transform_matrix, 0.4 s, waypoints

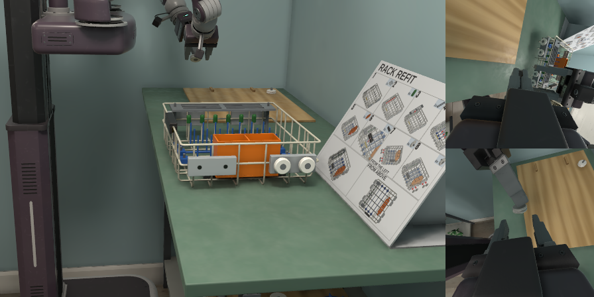R 340 54 198, 0 74 -67, 100 0 0, 52. L 348 116 197, 34 -59 -74, 3 -78 63, 7. Base. Camera 93 -1662 459, 19 93 -31, 98 -18 4
right matrix: 0.003 1.000 -0.002 0.340 0.670 -0.001 0.742 0.054 0.742 -0.003 -0.670 0.198; gripper: 0.052
left matrix: 0.941 0.027 0.336 0.348 0.232 -0.776 -0.586 0.116 0.245 0.630 -0.737 0.197; gripper: 0.007
base: 0.000 0.000 0.000

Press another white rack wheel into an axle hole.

right matrix: 0.004 1.000 -0.001 0.342 0.671 -0.002 0.741 0.054 0.741 -0.004 -0.671 0.198
left matrix: 0.937 0.008 0.350 0.346 0.240 -0.743 -0.625 0.111 0.255 0.669 -0.698 0.198; gripper: 0.000
